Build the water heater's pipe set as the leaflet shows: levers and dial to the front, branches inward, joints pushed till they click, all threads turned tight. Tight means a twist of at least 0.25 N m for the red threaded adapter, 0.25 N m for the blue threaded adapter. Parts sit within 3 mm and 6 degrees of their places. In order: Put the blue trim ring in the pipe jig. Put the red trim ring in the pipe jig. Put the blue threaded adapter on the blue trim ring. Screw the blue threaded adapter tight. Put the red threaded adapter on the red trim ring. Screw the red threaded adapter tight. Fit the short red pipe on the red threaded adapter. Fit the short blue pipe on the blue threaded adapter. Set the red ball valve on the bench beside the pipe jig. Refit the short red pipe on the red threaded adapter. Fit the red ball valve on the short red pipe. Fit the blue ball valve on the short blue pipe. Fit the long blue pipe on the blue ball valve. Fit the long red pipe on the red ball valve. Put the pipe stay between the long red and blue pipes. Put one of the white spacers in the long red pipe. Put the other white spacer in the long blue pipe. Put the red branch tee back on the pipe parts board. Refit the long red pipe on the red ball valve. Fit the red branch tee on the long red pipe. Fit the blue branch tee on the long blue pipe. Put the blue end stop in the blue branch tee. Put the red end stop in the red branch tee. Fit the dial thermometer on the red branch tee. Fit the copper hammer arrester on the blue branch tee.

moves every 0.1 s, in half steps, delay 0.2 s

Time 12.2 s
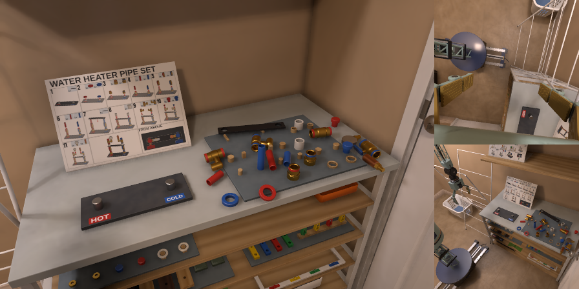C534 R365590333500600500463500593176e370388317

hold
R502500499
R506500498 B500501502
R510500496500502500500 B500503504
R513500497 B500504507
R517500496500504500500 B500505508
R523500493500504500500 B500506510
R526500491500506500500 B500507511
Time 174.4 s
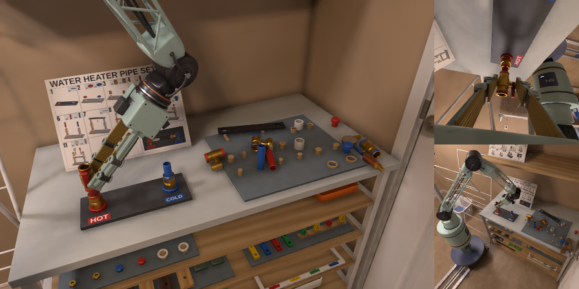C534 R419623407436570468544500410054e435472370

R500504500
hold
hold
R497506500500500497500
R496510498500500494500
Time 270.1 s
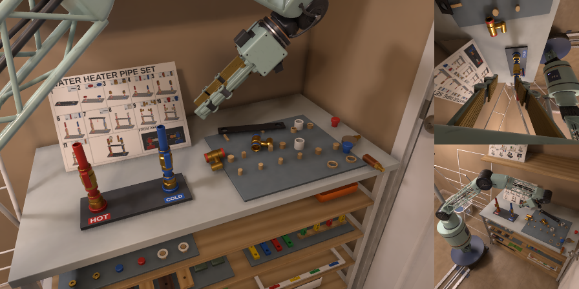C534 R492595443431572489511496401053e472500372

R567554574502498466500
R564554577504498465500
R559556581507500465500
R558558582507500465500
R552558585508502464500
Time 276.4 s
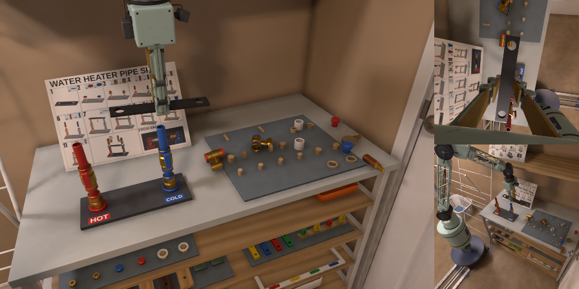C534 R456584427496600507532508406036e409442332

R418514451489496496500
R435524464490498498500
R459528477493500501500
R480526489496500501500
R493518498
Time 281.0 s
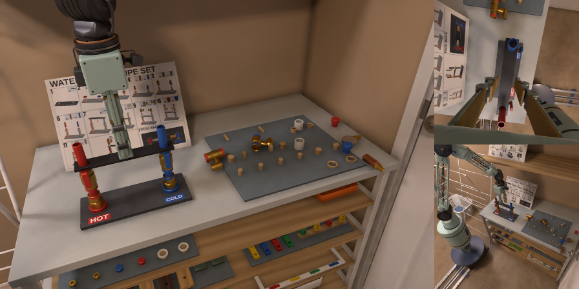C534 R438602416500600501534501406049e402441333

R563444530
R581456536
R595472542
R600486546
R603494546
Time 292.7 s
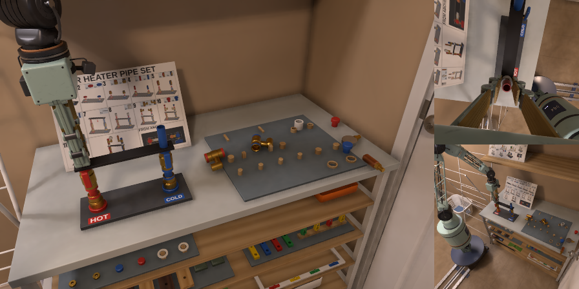C534 R413607407500600500534500406030e391438328

hold
hold
R501500502500500500513
hold
hold
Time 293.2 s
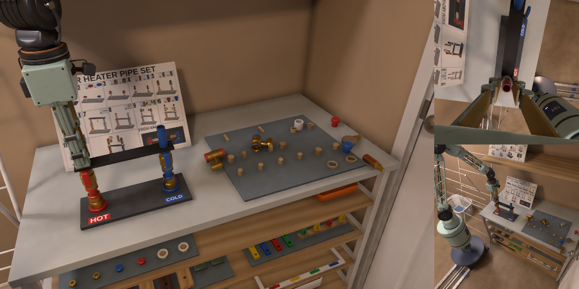C534 R413607407500600500534500406030e391438328

hold
R500490500
R499474498
R499454498
R500442500
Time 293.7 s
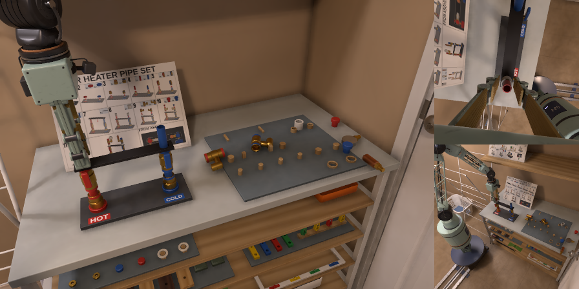C534 R413605407500600500534500406043e391437326

R506442500
R516452500
R537462500500500500504
R565468499
R588472504500498497500
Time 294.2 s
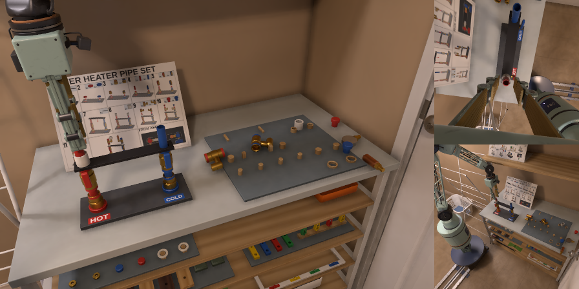C534 R417592407501600501535501406045e390434317

R603478509500496494500
R607484514501496492500
R611490518502496490500
R609494525504494489500
R610498529504494489500
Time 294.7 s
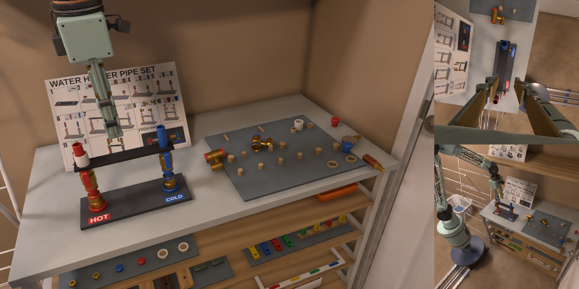C534 R442586409502600503537502407047e398436318

R608504533504496489500
R606506538505496488500
R605508542504494486500
R603512546504494486500
R601516550505496488500
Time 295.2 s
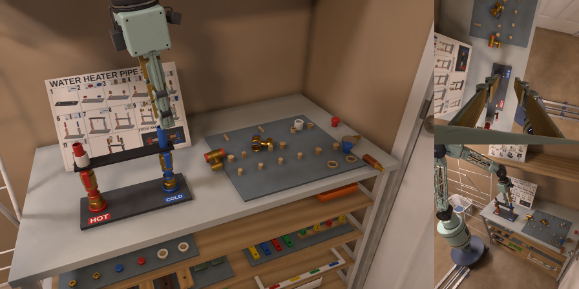C534 R473586419509599506543502410047e410441328

R598518553506496489500
R598520555505494488500
R596522560507494486500
R593524562507494486500
R592526563508496488500
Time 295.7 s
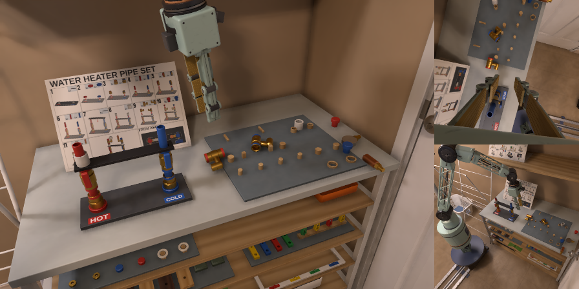C534 R496590431514599509547501411047e424450340

R587530567506494489500
R584532567506494489500
R584534570508494488500
R581536573508496488500
R578538575508496488500
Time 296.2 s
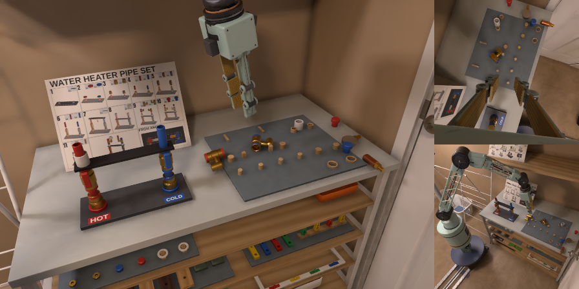C534 R519598448520597513551501414047e438462354

R577542577508494488500
R574544576508494488500
R572544578508494488500
R568546579508494488500
R566548580508494488500
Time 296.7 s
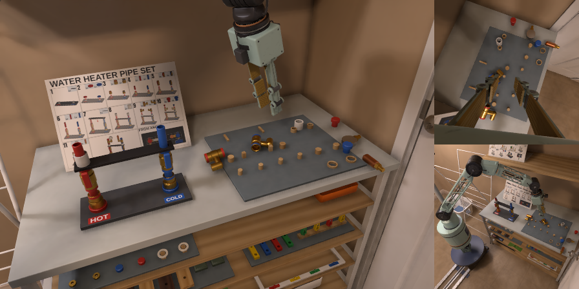C534 R539608467525595517555501416047e451480368

R564552580508494488500
R562556581509494489500
R558558579509494489500
R557560578509496489500
R549560569
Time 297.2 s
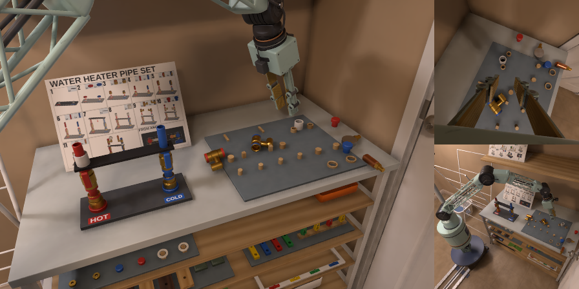C534 R555621487529593521559500419047e462502382

R540558555506498492500
R527548540
R515536524
R508522512
R502510506
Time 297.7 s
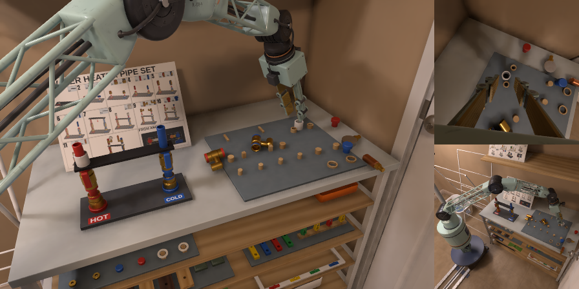C534 R565634500532592523560500420047e468522391

hold
hold
hold
R504514505
R508526506
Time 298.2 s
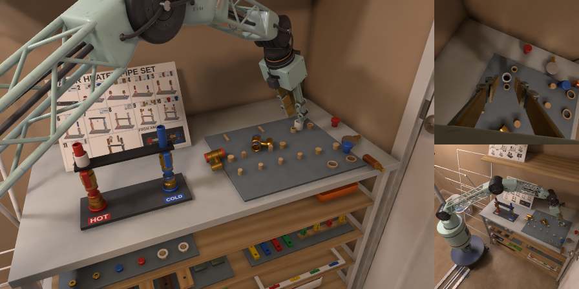C534 R565635500533591525560500420047e468522391

R512536508
R512532508
R511528509
R509524508
R507516505
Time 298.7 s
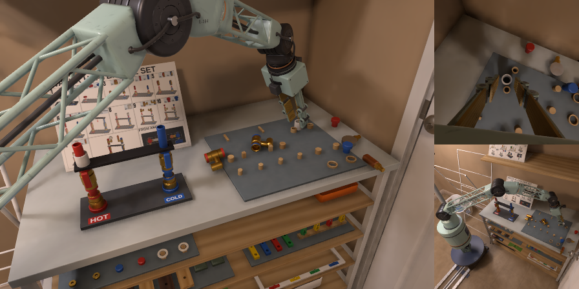C534 R567642502533591524560500420047e470529393

R505514503
R503508503
hold
hold
R499500498500500500472
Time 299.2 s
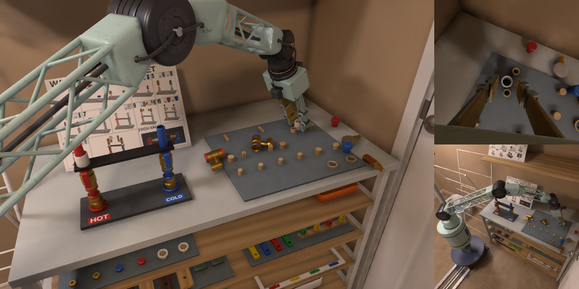C534 R569645503533591525560500420047e471532394

hold
R500500500
hold
hold
hold
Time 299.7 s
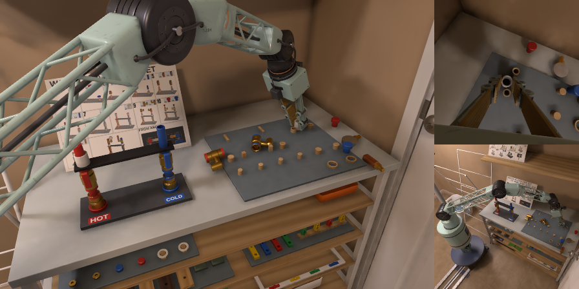C534 R569645503533591525560500420030e471532394

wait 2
R500484500
R499470496
R492458478
R484458461
R471452438498502501500
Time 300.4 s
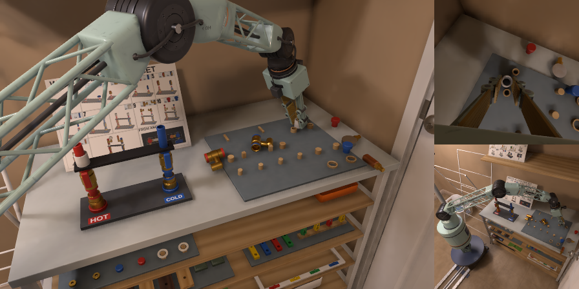C534 R568640502533591525560500420030e470527392

R460446421497504503500
R453448411497506503500
R450450408495508504500
R444452411494508505500
R443452412494508505500
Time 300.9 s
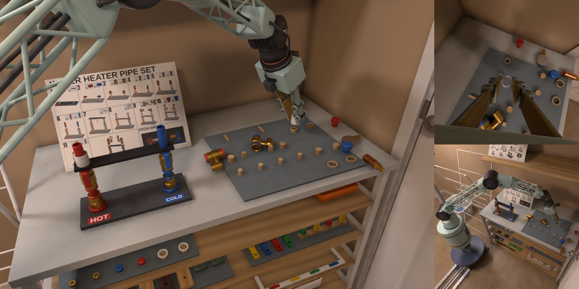C534 R559629484535590526558501418030e461498378

R438454416494508505500
R437456417494508505500
R432456421494508505500
R431454423493508504500
R427454428494508502500
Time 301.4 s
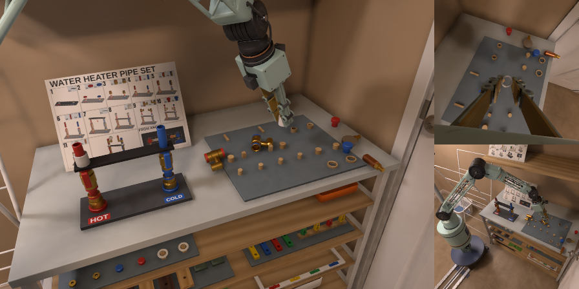C534 R541615460536590524552501415030e448474363

R424456428495510504500
R420458432495508504500
R417456437494508505500
R413456443494508505500
R412458444495508504500
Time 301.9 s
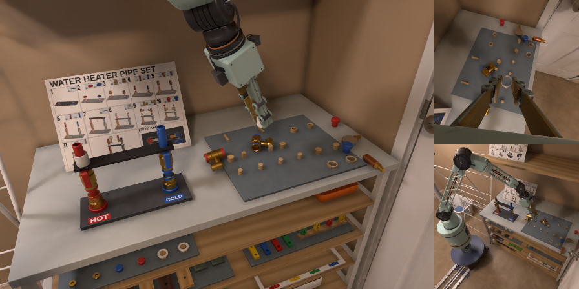C534 R522605443538590521547501412030e432456348

R409460449495508504500
R405460455495508504500
R402460460495508504500
R401462464495508504500
R397466473495508504500
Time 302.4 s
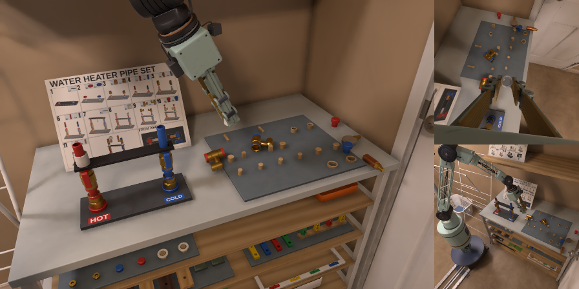C534 R498594429539590518541501409030e414444334

R394470478495508504500
R396474487495506504500
R400480494497506505500
R416492501
R436502505
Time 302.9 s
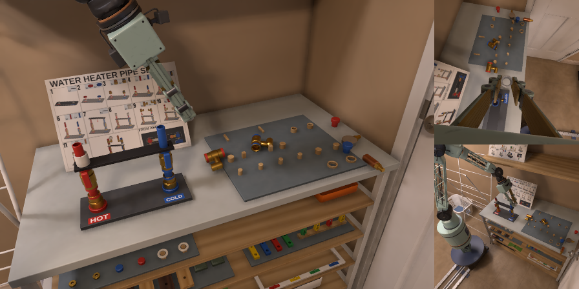C534 R471586423540590515536500407030e398437324

R463514506
R481518506
R495514504
hold
hold
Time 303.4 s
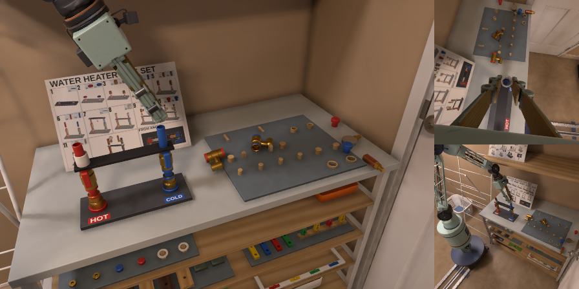C534 R459588423538591514534500406030e395437325

R500508503
R501516504
R503520503
R500516500502500499500
R499510498502500499500
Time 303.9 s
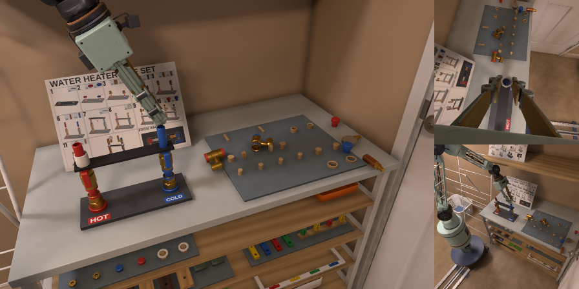C534 R459591424538592514534500406030e396438327

R500508500
R501508502
R500508500
hold
hold
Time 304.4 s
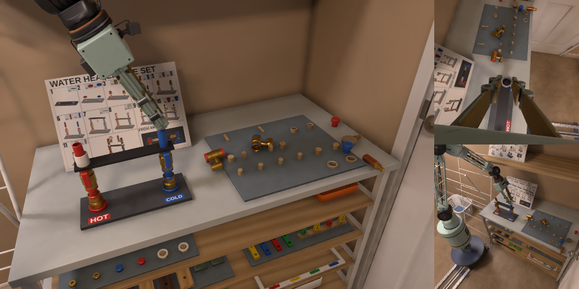C534 R459592424538591514534500406030e396438328

hold
hold
R501518502
R501536502
R501548502
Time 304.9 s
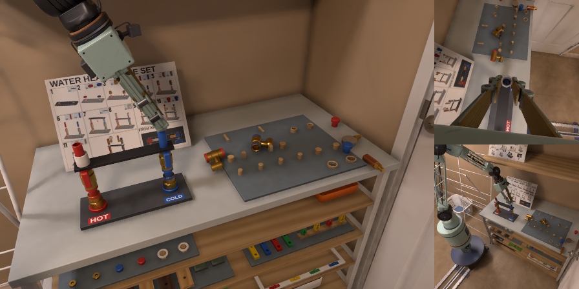C534 R459594423538591514534500406030e397439329

R498542501
R500536500
R501530502
R501524502
R501516502
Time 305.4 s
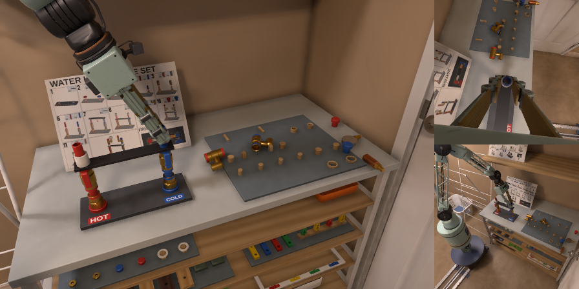C534 R459604424538591514534500406030e399442335

hold
R501502502
hold
hold
R501500502500500500513
hold
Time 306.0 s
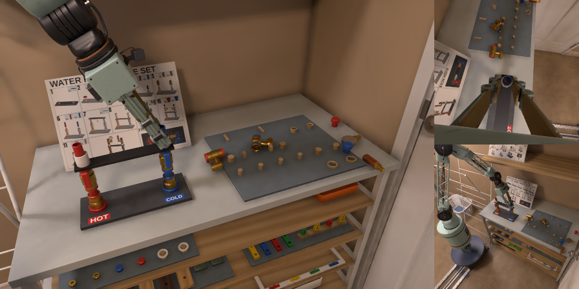C534 R459606424538591514534500406030e400442337

hold
hold
R496490498
R489476496
R487464498
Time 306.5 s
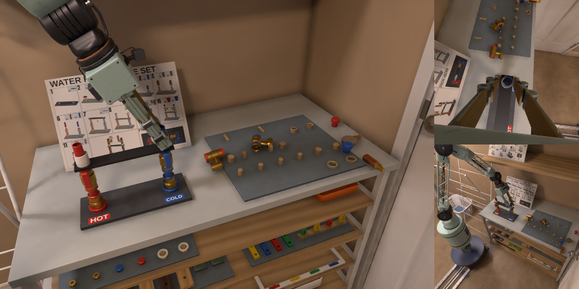C534 R459606424538591514534500406043e399442336

R493462501
R508472509500500503500
R527484522501500507500
R548506538501500510500
R566526549503500513500
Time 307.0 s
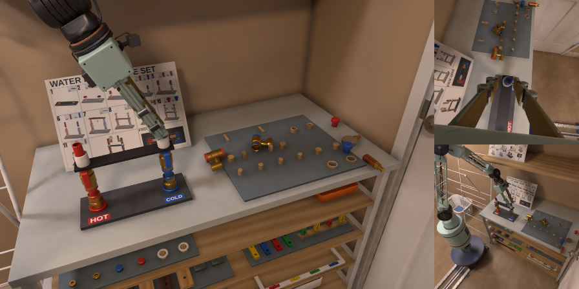C534 R460598425536592515534502406043e399440332

R574542555505500515540
R578552557504500517540
R574562555506500516540
R570570551507500515537
R562576547507500515500
